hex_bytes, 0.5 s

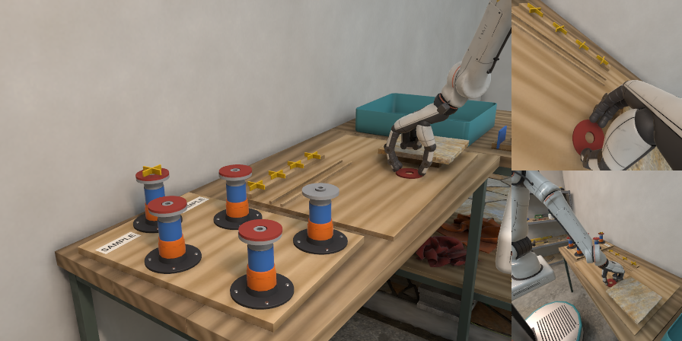R 418 500 1377, 0 100 1, -75 -1 66, 53, tips 21 28 176, 34 101 178, 9 103 178, -14 57 94, -30 55 85. Base. Camera 1355, -1 34 94, 100 4 0

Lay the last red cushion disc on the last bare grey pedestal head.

800800800800800800C2C80884B7F58027BF8058018087F5800800800800800800800800800
